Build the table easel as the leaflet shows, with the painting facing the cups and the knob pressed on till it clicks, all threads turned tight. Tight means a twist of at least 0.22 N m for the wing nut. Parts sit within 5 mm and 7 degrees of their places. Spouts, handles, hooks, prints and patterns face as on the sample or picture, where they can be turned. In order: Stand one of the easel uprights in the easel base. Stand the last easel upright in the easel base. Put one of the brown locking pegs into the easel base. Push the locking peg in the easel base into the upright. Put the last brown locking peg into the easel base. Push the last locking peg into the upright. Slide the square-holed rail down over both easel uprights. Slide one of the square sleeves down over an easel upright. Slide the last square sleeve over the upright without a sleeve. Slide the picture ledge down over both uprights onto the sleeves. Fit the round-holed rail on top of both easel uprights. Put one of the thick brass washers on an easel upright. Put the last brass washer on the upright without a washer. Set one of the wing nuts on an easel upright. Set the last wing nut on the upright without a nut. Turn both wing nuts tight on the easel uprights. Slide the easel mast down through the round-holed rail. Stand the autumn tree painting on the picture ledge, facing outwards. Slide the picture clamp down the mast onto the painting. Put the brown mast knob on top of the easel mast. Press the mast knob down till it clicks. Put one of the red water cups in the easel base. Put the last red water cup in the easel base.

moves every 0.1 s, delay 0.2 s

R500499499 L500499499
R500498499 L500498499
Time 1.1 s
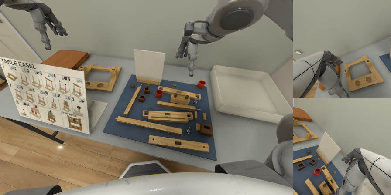C552 R537562343500600500490500599104t509490633i525612635m507613635r489613631e623536315 L412546361500600500510500401104t509510633i525388635m507387635r489387631e358543285

R500495499e500497500 L500495499e500496502
R501491499e500493500 L501490499e501492501
R501487499e500488500 L501486498e501488502
R501483499e500485501 L501482498e501485502
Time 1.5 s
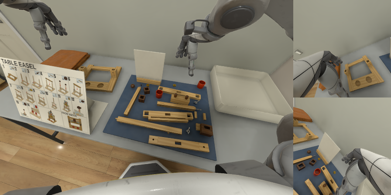C552 R537562343500600500490500599104t509490633i525612635m507613635r489613631e623535315 L412545361500600500510500401104t509510633i525388635m507387635r489387631e358542285

R500479499e500481501 L500479499e501481501
R500476498e499479501 L500476499e501478502
R500472498e499476501 L500473499e502476503
R500472499e499476501 L500472499e502476503
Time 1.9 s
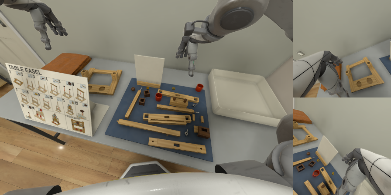C552 R537562343500600500490500599104t509490633i525612635m507613635r489613631e623537315 L412546361500600500510500401104t509510633i525388635m507387635r489387631e358544285

R501476499e499478500 L500475499e501478502
R501479499e500481500 L500478499e501480502
R500480499e500482501 L501480498e501482501
R500479499e499481501 L501479498e501481502
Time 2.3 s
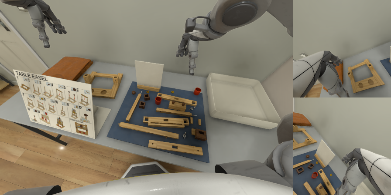C552 R537560343500600500490500599104t509490633i525612635m507613635r489613631e623535315 L412544361500600500510500401104t509510633i525388635m507387635r489387631e359542285

R500480499e500481501 L500480499e501481501
R500478499e500480500 L500478499e500479502
R500481498e500482501 L501480498e501482501
R501479498e500481501 L501479498e501481502
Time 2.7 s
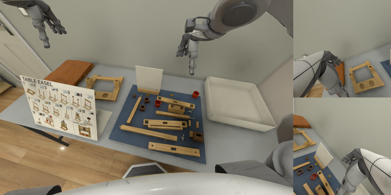C552 R537561343500600500490500599104t509490633i525612635m507613635r489613631e623535315 L412544361500600500510500401104t509510633i525388635m507387635r489387631e358542285

R501477499e500479501 L500477499e501479502
R500476499e500478501 L500475499e501477502
R500476499e499478501 L500475499e501477502
R500475499e499478501 L500476499e501477502
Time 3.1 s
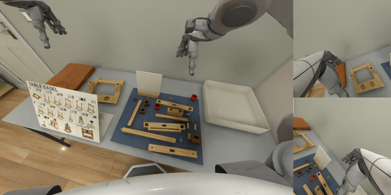C552 R537561343500600500490500599104t509490633i525612635m507613635r489613631e623535315 L412545361500600500510500401104t509510633i525388635m507387635r489387631e358542285

R501476499e500478500 L500476499e501478502
R500476499e500478500 L501476498e501478502
R500480498e500482501 L501480498e501482502
R500480498e500482501 L500480498e501482502
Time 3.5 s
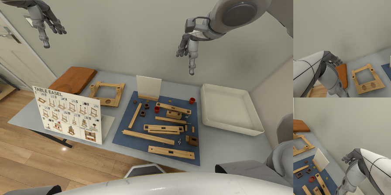C552 R537560343500600500490500599104t509490633i525612635m507613635r489613631e623535315 L412544361500600500510500401104t509510633i525388635m507387635r489387631e359542285

R501479499e500480501 L500479499e501480502
R501477499e500479500 L500477499e501478502
R500478498e499480501 L501477499e501479502
R500478498e499480501 L501477498e501480502
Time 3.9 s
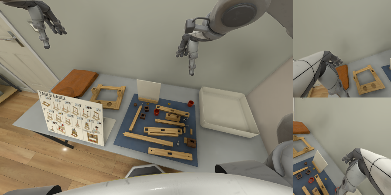C552 R537561343500600500490500599104t509490633i525612635m507613635r489613631e623535315 L412545361500600500510500401104t509510633i525388635m507387635r489387631e358542285

R500478499e500480501 L501478498e501480502
R501477499e500479500 L500478499e501479502
R501477499e500480501 L500477499e501479502
R500478499e500480501 L500478499e501479501
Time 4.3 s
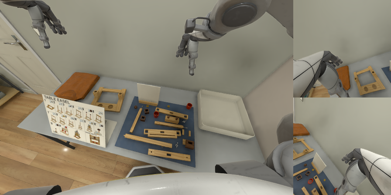C552 R537561343500600500490500599104t509490633i525612635m507613635r489613631e623536315 L412545361500600500510500401104t509510633i525388635m507387635r489387631e358544285

R500481499e500481501 L501481498e500481501
R500485498e500484500 L501485498e500484501
R500489498e501489500 L500488499e500489502
R501493499 L500493499e501495502
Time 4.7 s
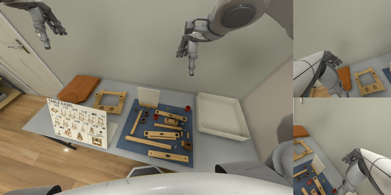C552 R537562343500600500490500599104t509490633i525612635m507613635r489613631e623535315 L412546361500600500510500401104t509510633i525388635m507387635r489387631e358543285

hold
R500499499
hold
hold
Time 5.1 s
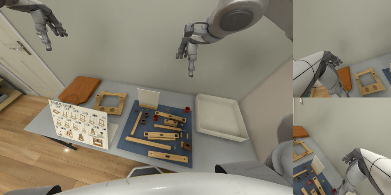C552 R537563343500600500490500599104t509490633i525612635m507613635r489613631e623536315 L412547361500600500510500401104t509510633i525388635m507387635r489387631e358544284

hold
B501501501
B506507507
B513515516
B520525526
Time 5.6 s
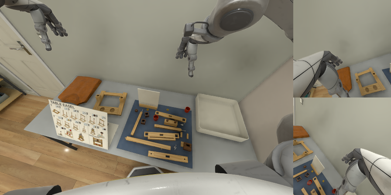C552 R537563343500600500490500599104t509490633i525612635m507613635r489613631e623536315 L412546361500600500510500401104t509510633i525388635m507387635r489387631e358543285

B527533535
B533541543
B537547549
B539551553
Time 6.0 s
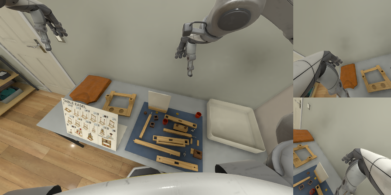C552 R536563344500600500490500599104t509490633i525612635m507613635r489613631e621536316 L411547361500600500510500401104t509510633i525388635m507387635r489387631e357544285

B541553555
B541553555
B540551553
B537547550
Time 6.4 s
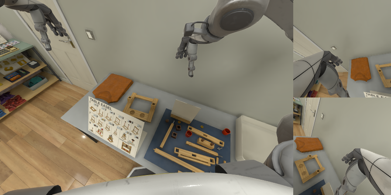C552 R537563343500600500490500599104t509490633i525612635m507613635r489613631e623536314 L412546361500600500510500401104t509510633i525388635m507387635r489387631e358543284

B533542544
B528536537
B523528529
B516519520
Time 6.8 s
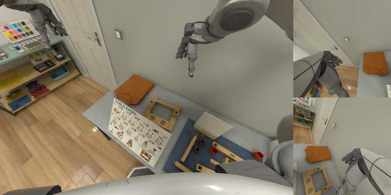C552 R537563342501600500490501599104t509490633i525612635m507613635r489613631e624536314 L412547360501600500510500401104t509510633i525388635m507387635r489387631e359543283

B507509510
L506497498
hold
hold
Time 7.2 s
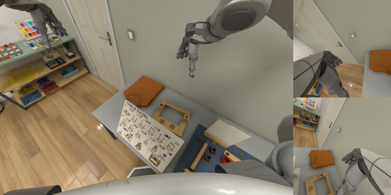C552 R538562342501600500490500599104t509490633i525612635m507613635r489613631e625536313 L413547360500600500510500401104t509510633i525388635m507387635r489387631e360543284

hold
hold
hold
hold
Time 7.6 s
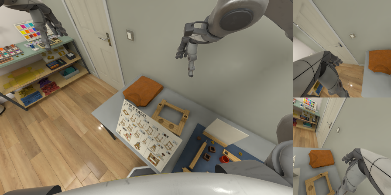C552 R537563343500600500490500599104t509490633i525612635m507613635r489613631e623536315 L412546361500600500510500401104t509510633i525388635m507387635r489387631e358543285

hold
hold
hold
R502505499496503501500t500502501i500498501m500498500r500498500e502498498 L502501503500501497500
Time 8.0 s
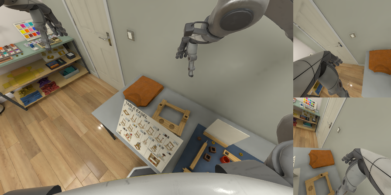C552 R537562343500600500490500599104t509490633i525612635m507613635r489613631e623536315 L412546361500600500510500401104t509510633i525388635m507387635r489387631e358543284

R505513498492506502500t501505501i500494501m500494500r500494500e505496494 L505506508499503494500
R512523498486510503500t501508500i500491500m500491500r500491500e508505492 L511520516498504492500
R519532496481514503500t502510500i500492499m500490500r500490500e510513491 L518534523498504490500
R524538494478518502500t502510500m500489500r500490500e511518491 L523545528499504490500
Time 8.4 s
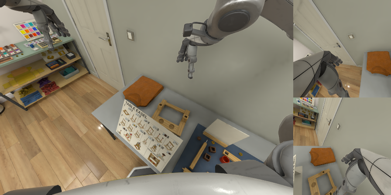C552 R538566342498600492496508600097t509494634i525606637m506609635r489609631e624535314 L413548363506600499507498400104t509510633i525388635m507387635r489387631e359545285

R526540492478519501500t502510500i500495499m500489500r500489500e512522490 L525549528499504491500
R527540489478520501500t502510500i500493500m500489500r500489500e513520487 L525552526499504491500
R528540484479521501500t502511500i500490500m500489500r500489500e514519484 L524553524499503492500
R528539481479521500500t502511500i500490500m500489500r500489500 L524553522500503492500
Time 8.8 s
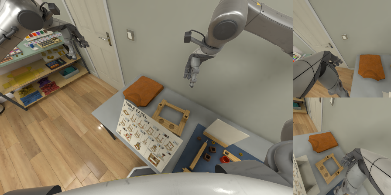C552 R549584338487590459523543587070t512508634i525597635m506593635r489593631e630543307 L424570376521598494500494400104t509510633i525388635m507387635r489387631e364561291

R528539478480522499500t502510500i500489500m500489500r500489500 L525554520500503492500
R528538477481522499500t502509500i500489500m500490500r500490500 L526555519500503492500
R529536475481523498500t501507500i500489500m500495500r500495500 L526555519500503493500
R529535472482523497500t500502500i500495500m500497500r500497500 L526556518500503493500
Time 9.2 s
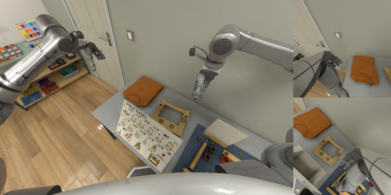C552 R559599330473577443545563564047t514520634i525585635m506581635r489581631e636549301 L434591385530595491495493400104t509510633i525388635m507387635r489387631e369573294

R529534470483523496500t500502500i500496500 L526556516500503493500
R529533468484524495500t500502500m500498500 L526556514500503493500
R529531466484524495500t501515497i499491498m500495498 L526556513500503493500
R528529465485524494500t500501500i500499500m500499500 L526556511500503493500
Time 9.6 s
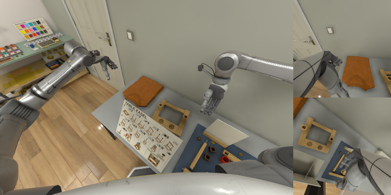C552 R571616316452561437565573521035t514525634i525576635m506576635r489577631e644552285 L447617393540591488488492401104t509510633i525388635m507387635r489387631e382590297

R529529464485524493500i500502501 L527557509500503493500
R529528463486525492500m500503501 L527557508500503493500
R529526462487525491500 L527558506500502493500
R529523462487524489500m500501500 L527557503500502493500
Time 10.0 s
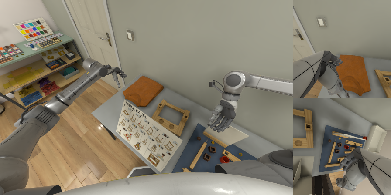C552 R583628302435553445572567480032t515527634i524575636m506575635r489577631e649550273 L459641398549586484482492402104t509510633i525388635m507387635r489387631e394602299

R529522461487524489500 L527557501500503493500
R529522461488524488500 L526556499500503494500
R529521462489524487500 L523551497500502496500
R530519462490523486500 L516539496501501497500
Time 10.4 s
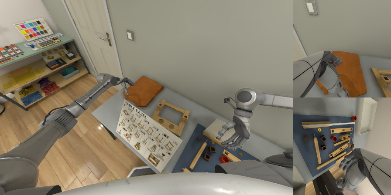C552 R594637289427554458568551448034t515526634i524576636m506576635r489577631e651545265 L469662399556581481478493403104t509510633i525388635m507387635r489387631e405608300

R530518462490523486500 L509524497
R530518462490523485500 L503511497
R530517463490523484500
R529516464491522483500
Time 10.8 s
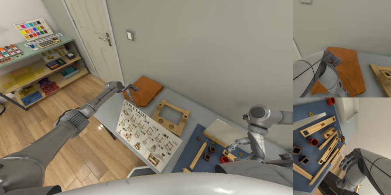C552 R606646274427564475552528420034t515526634i524576636m506576635r489577631e651539258 L475677398559579480476494403104t509510633i525388635m507387635r489387631e416612301

R530516465492522482500
R531517466492522482500
R531517468492522482500
R531517469493522482500 L499499499
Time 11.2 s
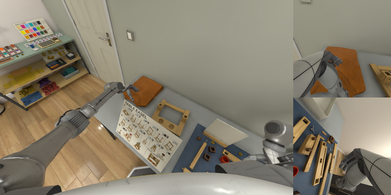C552 R620654260438578488527507404034t515526634i524576636m506576635r489577631e652536254 L475677398558579481476494403104t509510633i525388635m507387635r489387631e417612302

R530517470494522481500
R530519472494522481500
R529521476494522481500
R528525479495522480500
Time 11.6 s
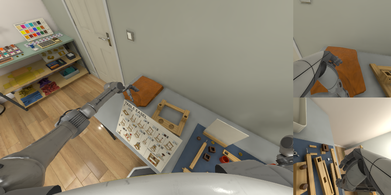C552 R636664246462592497489493401034t515526634i524576636m506576635r489577631e652537250 L475677398558579481476494403104t509510633i525388635m507387635r489387631e417612302

R527529482496522480500
R523535488498521482500
R519538494499519484500
R512533499500514488500
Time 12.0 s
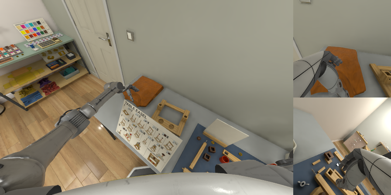C552 R648675239485599499460493409034t515526634i524576636m506576635r489577631e653543248 L475677398558579481476494403104t509510633i525388635m507387635r489387631e417612302

R506523501500509492500
R501511501
R499503500
R499499499501500499500
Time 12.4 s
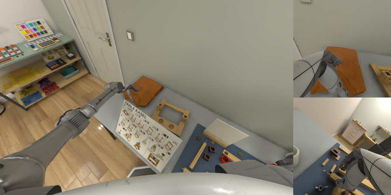C552 R653688239499600499443499418034t515526634i524576636m506576635r489577631e653556246 L475677398558579481476494403104t509510633i525388635m507387635r489387631e416612302

hold
R499499499500500500500
hold
hold
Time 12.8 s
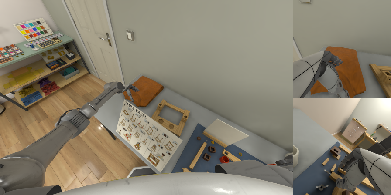C552 R653688239500600500442500418034t515526634i524576636m506576635r489577631e653556246 L475677398558579481476494403104t509510633i525388635m507387635r489387631e417612302

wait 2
R499498498 L499498498
L498497498
R499498499
L499499498
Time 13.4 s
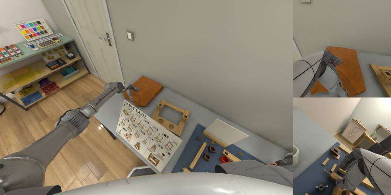C552 R653688239500600500442500418034t515526634i524576636m506576635r489577631e653556246 L475677398558579481476494403104t509510633i525388635m507387635r489387631e416612302

hold
hold
R500503499499500501500
R500507500498500502500
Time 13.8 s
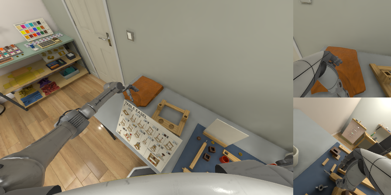C552 R653688239500600500442500418034t515526634i524576636m506576635r489577631e653556246 L475677398558579481476494403104t509510633i525388635m507387635r489387631e416612301

R501513502497500502500
R501518503496500503500
R501518503496500502500
R500514501497500501500
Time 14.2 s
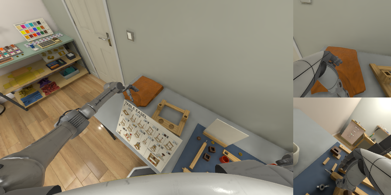C552 R653692240497600496443495418034t515526634i524576636m506576635r489577631e652564246 L475677398558579481476494403104t509510633i525388635m507387635r489387631e416612301

R499509500
R499505498
hold
R499500499
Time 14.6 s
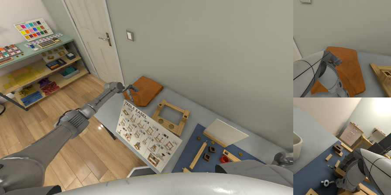C552 R653698240495600492443491419034t515526634i524576636m506576635r489577631e651570247 L475677398558579481476494403104t509510633i525388635m507387635r489387631e416612301

hold
hold
Rt500503500i500495499m500497500r500496500
Rt501504500i500493499m500496500r500495500
Rt501504500m500496500r500495500
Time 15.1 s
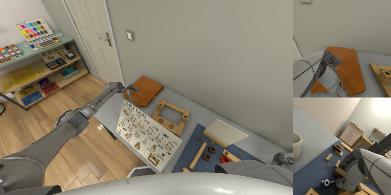C552 R653698240495600492443491419032t515526634i524575636m506575635r489576631e651570247 L475677398558579481476494403104t509510633i525388635m507387635r489387631e416612301

Rt501504500i500496500m500496500r500495500
Ri500496500m500496500r500495500
Rt500503500m500496500r500495500
Rt500503500i500496500m500496500r500495500
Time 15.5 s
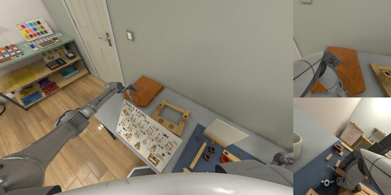C552 R653698240495600493443491419022t515531634i524569635m506570635r489570631e651570247 L475677398558579481476494403104t509510633i525388635m507387635r489387631e416612301

Rt500501500i500496500m500496500r500499500
Rt500499500i500498500m500495500
Rt500504499m500500499r500498499
R500498499t501514497i499495498m500499499
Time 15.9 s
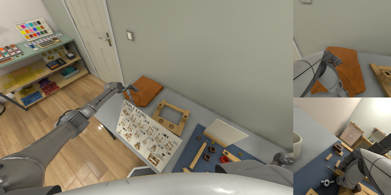C552 R653698240495600493443491418018t515531634i525565636m506566635r489567632e651570247 L475677398558579481476494403104t509510633i525388635m507387635r489387631e416612301

R500492499500501500500t502521494i499491497m500497498r500497499
R498484499498503501500t502522493i499489496m500495498
R492480498493508504500t502521493i499488496m500493498r500496499
R485479497488513507500t502521493
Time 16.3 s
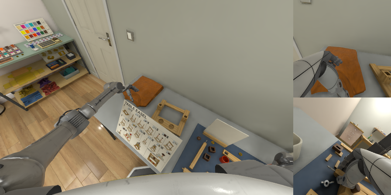C552 R653695240495599492441490420015t516534634i525565635m507566635r489566631e651568247 L475677398558579481476494403104t509510633i525388635m507387635r489387631e416612301

R474474496484518509500t502521493
R463468496482522510500t502521493
R456463497481523510500t502521493
R451462498481523510500t502521493
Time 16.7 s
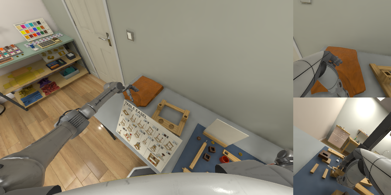C552 R643684238479594474426468441015t516534634i525564635m507565635r489566632e652566247 L475677398558579481476494403104t509510633i525388635m507387635r489387631e416612301

R448461502482523510500t502521493e502490501
R448462505483523510500t502521493
R448463510484522510500t502521493
R448465513484522511500t502521493
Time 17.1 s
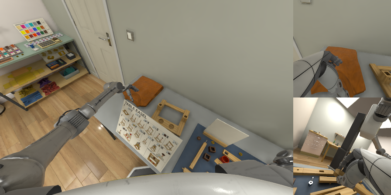C552 R624669239460583462419448473015t516534634i525564635m507565635r489566632e652562247 L475677398558579481476494403104t509510633i525388635m507387635r489387631e416612301

R448466518484522511500t502521493r500496499
R449468522485522511500t502521493
R450470526486521511500t502521493
R451472530486521511500t502521493
